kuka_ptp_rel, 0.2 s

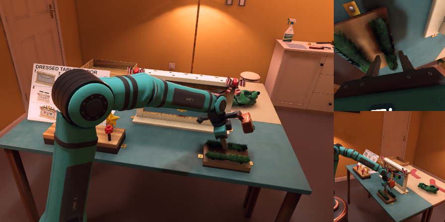R joints 39 9 104 -13 44 59, 624 -493 79, 20 -36 -91, 98 4 20, 50. Base. Camera -316 -377 739, 85 14 -50, 19 -98 5

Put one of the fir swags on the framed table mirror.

PTP_REL {A1 0.19, A2 0.94, A3 0.26, A4 -0.19, A5 -1.23, A6 0.15}
